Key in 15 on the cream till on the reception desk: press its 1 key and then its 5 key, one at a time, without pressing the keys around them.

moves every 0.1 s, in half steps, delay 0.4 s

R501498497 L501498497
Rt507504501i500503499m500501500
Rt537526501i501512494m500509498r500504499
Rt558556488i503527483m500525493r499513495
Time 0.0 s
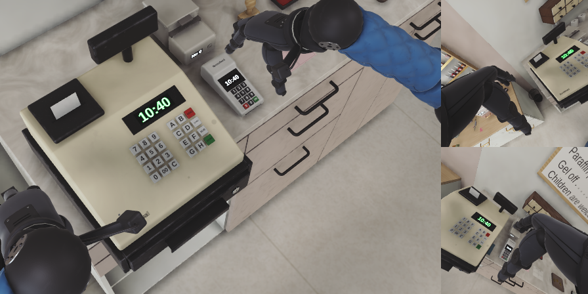C562 R528684387500600500436500577096t517487622i529606624m506607625r482607621e611676363 L456668304500600500564500423096t517513622i529394623m506393625r482393621e434647221

Rt550581467i504531477m500533487r497527485
Rt510587454i503523481m500529484r497530480
Rt482563463m500520484
Rt481529483i501506494m500509491
Rt492507497i500504496m500502499
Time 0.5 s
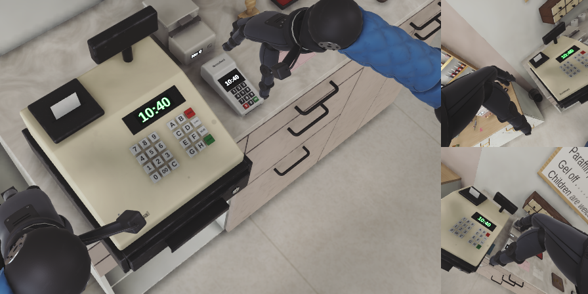C562 R528685387500600500436500577089t555511623i530617618m506619623r482612620e611676363 L456669304500600500564500423096t517513622i529394623m506393625r482393621e434647221

Rt495496507i499495504m500475517r501488510
Rt490489514i498487511m500419516r505444521
Rt481484516i497474518m500396475r509405495
Rt476483511i498480513m500425445r507415452
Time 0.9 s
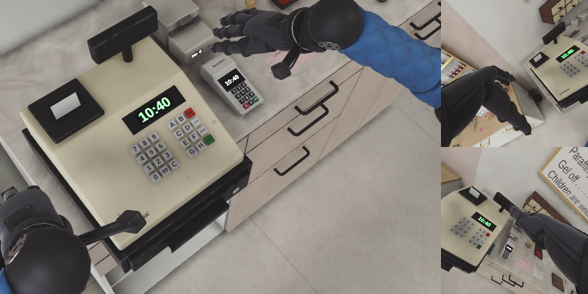C562 R528685387500600500436500577028t565599576i533638603m506650604r478642600e611676363 L456669304500600500564500423096t517513622i529394623m506393625r482393621e434647221

Rt484488508i499487507m500471451r503455444
Rt492495501i499493503m500496480
Rt497497502m500500493
Rt498498501i500498501m500501495r500501494
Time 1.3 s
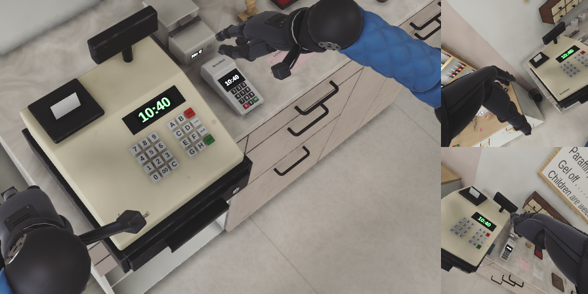C562 R528685387500600500436500577000t550587591i531620616m506551603r486561611e611676363 L456669304500600500564500423096t517513622i529394623m506393625r482393621e434647221

R492508489503498501500t498499501m500501496
R475526475505498504500t499500499
R461546460507496505500
R450562447510494506500
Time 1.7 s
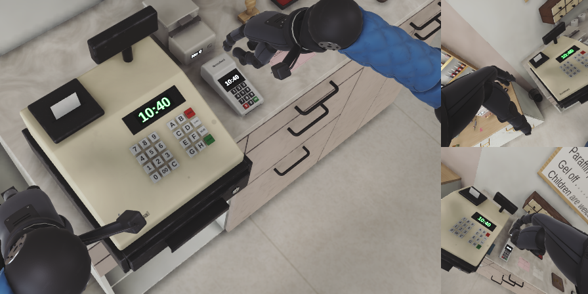C562 R528685387500600500436500577000t537578595i530610621m506540569r487537564e611676363 L456669304500600500564500423096t517513622i529394623m506393625r482393621e434647221

R447572442511494508500
R447576442511494508500
R449578443511494508500
R450580445511494508500
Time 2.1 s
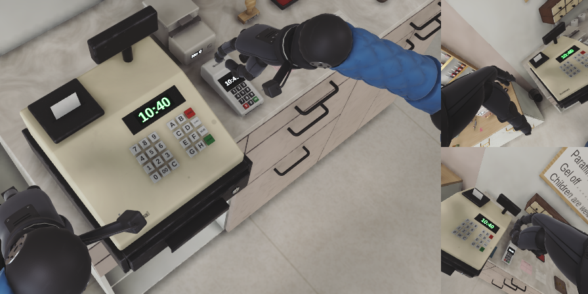C562 R521692381497600504434495575000t535577595i530610621m506541565r487538560e609681363 L456669304500600500564500423096t517513622i529394623m506393625r482393621e434647221

R452582448511494508500e475548486
R454586452509494509500e475548484
R458590459509492509500
R461594469511492508500
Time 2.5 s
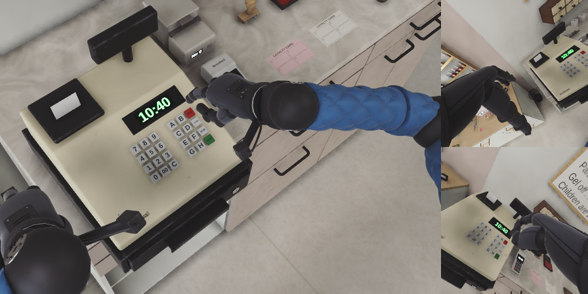C562 R511707371492599511432487572000t535577595i530610621m506541565r487538560e604689361 L456669304500600500564500423096t517513622i529394623m506393625r482393621e434647221

R466588479511494508500
R474578489508496507500
R483560498505498504500
R492542502504498503500e497514490
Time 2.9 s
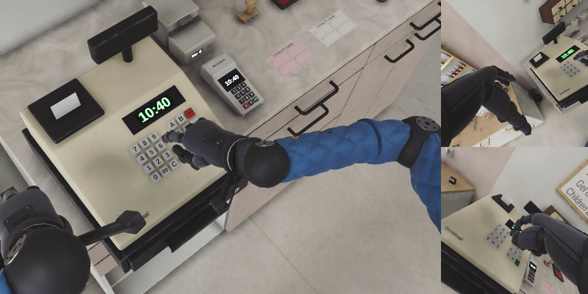C562 R500727361486597518430477567000t535577595i530610621m506541565r487538560e599701358 L456669304500600500564500423096t517513622i529394623m506393625r482393621e434647221

R496522502
R500508500
hold
hold
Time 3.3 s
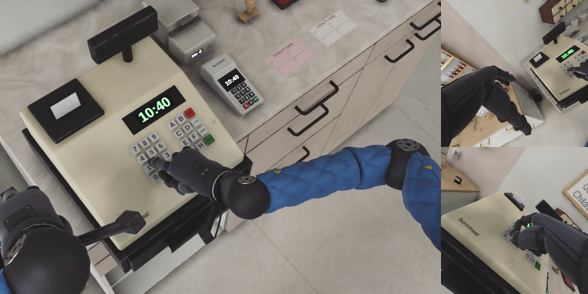C562 R494744359481595523429471564000t535577595i530610621m506541565r487538560e597711353 L456669304500600500564500423096t517513622i529394623m506393625r482393621e434647221

hold
hold
R504494498
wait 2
R502496499
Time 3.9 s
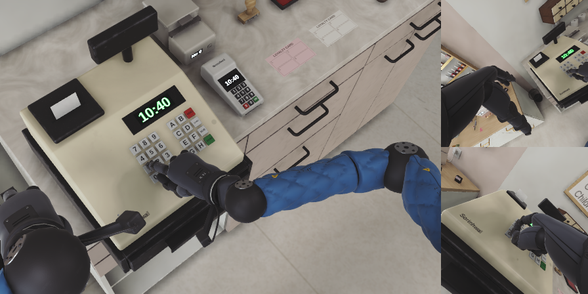C562 R493747359480595524428469563000t535577595i530610621m506541565r487538560e597711352 L456669304500600500564500423096t517513622i529394623m506393625r482393621e434647221

hold
hold
R502500499
R502504499
R500506500499500498500
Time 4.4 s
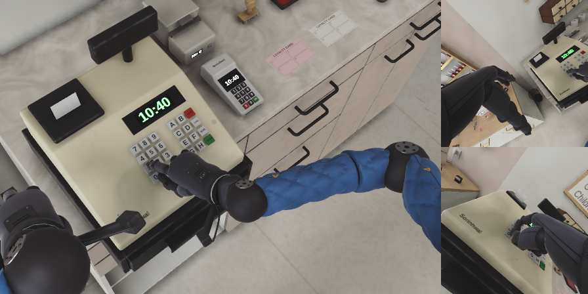C562 R493747359480595524428469563000t535577595i530610621m506541565r487538560e597711352 L456669304500600500564500423096t517513622i529394623m506393625r482393621e434647221

R498508501
R499508503
R501508502
R500508500
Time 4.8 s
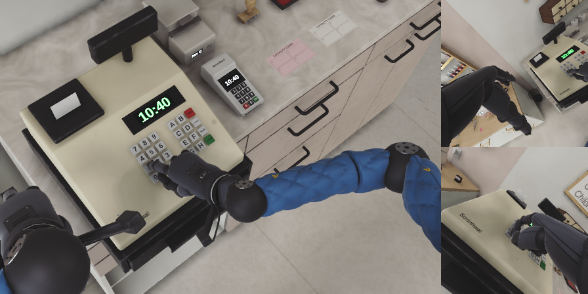C562 R493748359481595524428470563000t535577595i530610621m506541565r487538560e597711352 L456669304500600500564500423096t517513622i529394623m506393625r482393621e434647221

R500508500
R500508500
R501508502
R501510502
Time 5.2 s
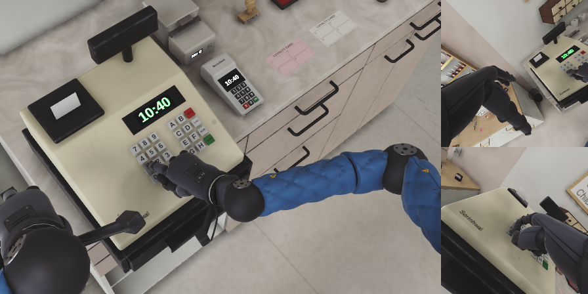C562 R492750360481595524428470563000t535577595i530610621m506541565r487538560e597712352 L456669304500600500564500423096t517513622i529394623m506393625r482393621e434647221

R501508502
R502498499500500500500
Ri500499500
hold
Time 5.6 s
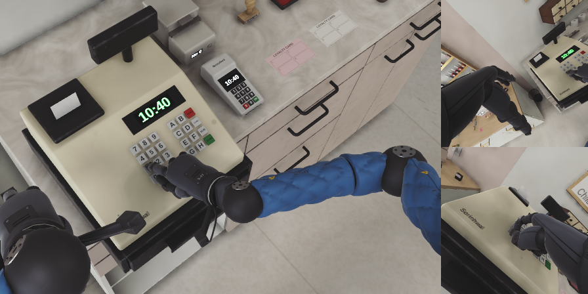C562 R492752360481595524428470563000t535577595i530610621m506541565r487538560e596713351 L456668304500600500564500423096t517513622i529394623m506393625r482393621e434647221

hold
hold
hold
R504484495499502498500
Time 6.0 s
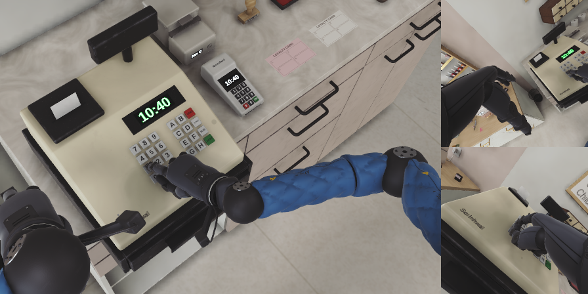C562 R492752360480595524428469563000t535577595i530610621m506541565r487538560e597713351 L456669304500600500564500423096t517513622i529394623m506393625r482393621e434647221

R509470495
R510468515
R510474536
R506486537
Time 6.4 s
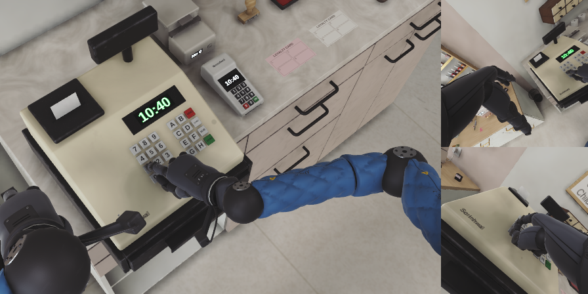C562 R492752360480595524428469563000t535577595i530610620m506541565r487538560e597713351 L456669304500600500564500423096t517513622i529394623m506393625r482393621e434647221

R503494528
R502498512
hold
hold
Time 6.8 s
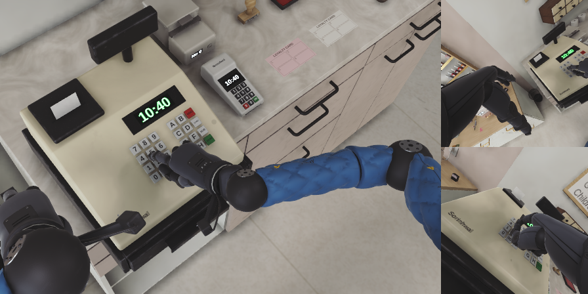C562 R494746366481595524429470563000t535577595i530610620m506541565r487538560e599710353 L456668304500600500564500423096t517513622i529394623m506393625r482393621e434647221

hold
hold
R501498497
hold
hold
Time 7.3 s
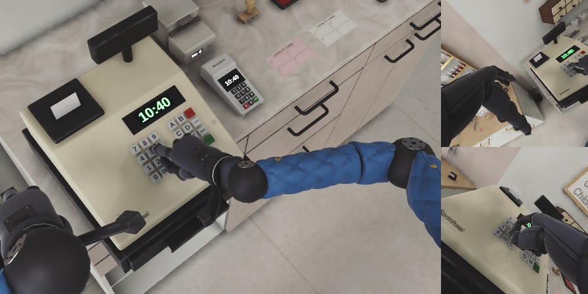C562 R494746367481595524429470563000t535577595i530610620m506541565r487538560e599709353 L456669304500600500564500423096t517513622i529394623m506393625r482393621e434647221

hold
R502500499
R500506500500498500500
R498508501
R498508501
R500508500
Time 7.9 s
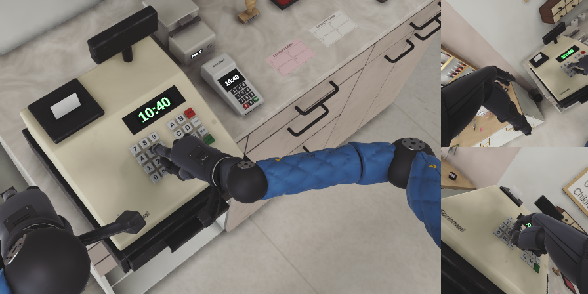C562 R494746367481595524429470563000t535577595i530610620m506541565r487538560e599710353 L456669304500600500564500423096t517513622i529394623m506393625r482393621e434647221

R500508500
R499508503
R499508503
R501508502
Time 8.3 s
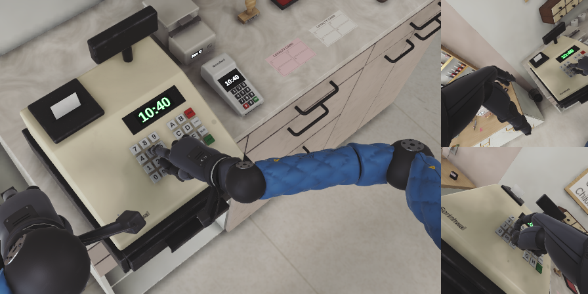C562 R493749368481595523428470563000t535577595i530610620m506541565r487538560e599710353 L456669304500600500564500423096t517513622i529394623m506393625r482393621e434647221

R501510502
R502498499
R502496499499500498500
hold
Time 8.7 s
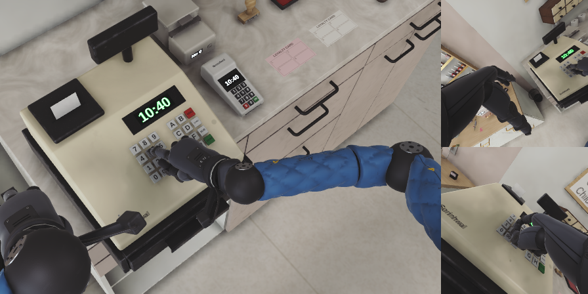C562 R493750368480595524428469562000t535577595i530610620m506541565r487538560e599711352 L456668304500600500564500423096t517513622i529394623m506393625r482393621e434647221

hold
Ri500501500
hold
R504494498
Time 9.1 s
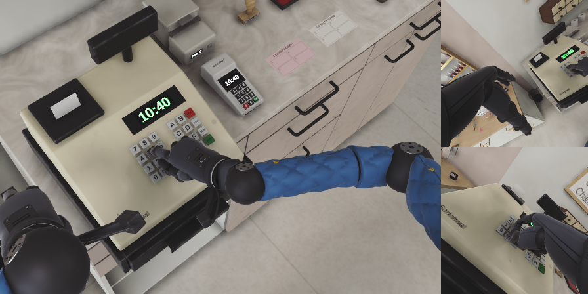C562 R493750368480595524428469562000t535577595i529609621m506541565r487538560e599711352 L456669304500600500564500423096t517513622i529394623m506393625r482393621e434647221

R506480494
R505472493
R503480494
hold
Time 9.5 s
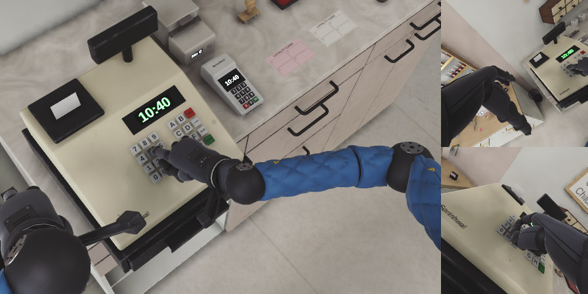C562 R493750368480595524428469562000t535577595i530610621m506541565r487538560e599711352 L456669304500600500564500423096t517513622i529394623m506393625r482393621e434647221

hold
R508470494
R516440487
R529418478
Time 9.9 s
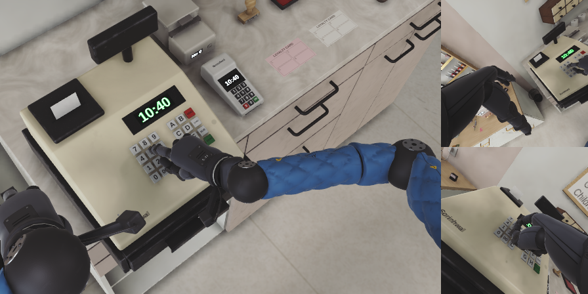C562 R494746367480595524428469562000t535577595i530610621m506541565r487538560e599710353 L456669304500600500564500423096t517513622i529394623m506393625r482393621e434647221

R540408470e517460520
R552408461
R558418456
R556436457
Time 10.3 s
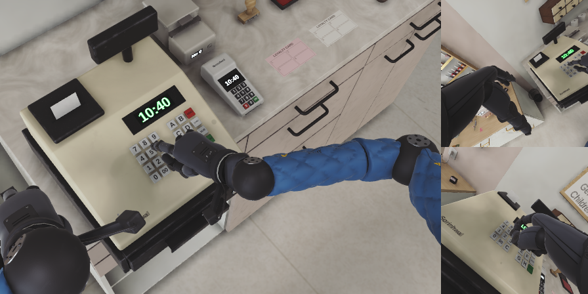C562 R496738366480595524428469563000t535577595i530610621m506541565r487538560e600708354 L456669304500600500564500423096t517513622i529394623m506393625r482393621e434647221

R548454463
R529476478
R511490492
hold
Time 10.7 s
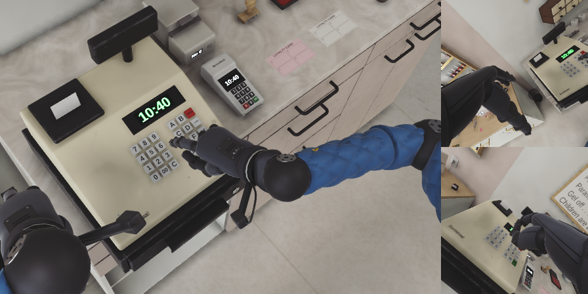C562 R507720357480595524428469562000t535577595i530610621m506541565r487538560e606701358 L456668304500600500564500423096t517513622i529394623m506393625r482393621e434647221

hold
hold
hold
hold
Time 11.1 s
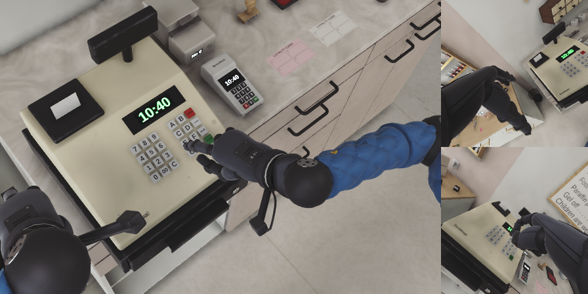C562 R512716354480595524428469562000t535577595i530610621m506541565r487538560e609698359 L456669304500600500564500423096t517513622i529394623m506393625r482393621e434647221

hold
hold
hold
hold
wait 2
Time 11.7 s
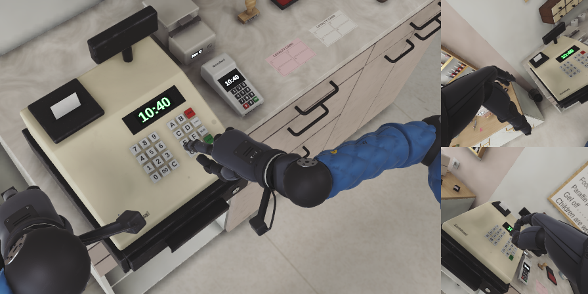C562 R512716354480595524428470562000t535577595i530610621m506541565r487538560e609698359 L456669304500600500564500423096t517513622i529394623m506393625r482393621e434647221

hold
hold
hold
hold
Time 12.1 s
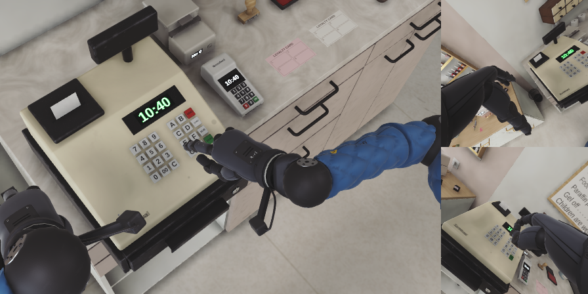C562 R512716354480595524428470562000t535577595i530610621m506541565r487538560e609698359 L456669304500600500564500423096t517513622i529394623m506393625r482393621e434647221

hold
hold
hold
hold
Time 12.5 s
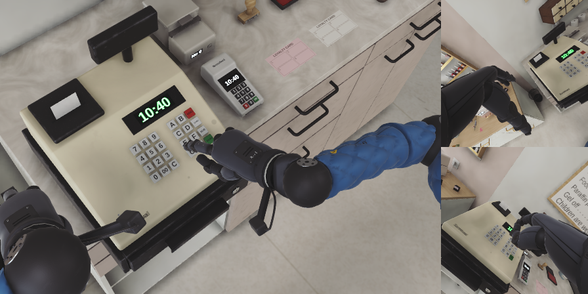C562 R512716354480595524428470562000t535577595i530610621m506541565r487538560e609698359 L456669304500600500564500423096t517513622i529394623m506393625r482393621e434647221

done
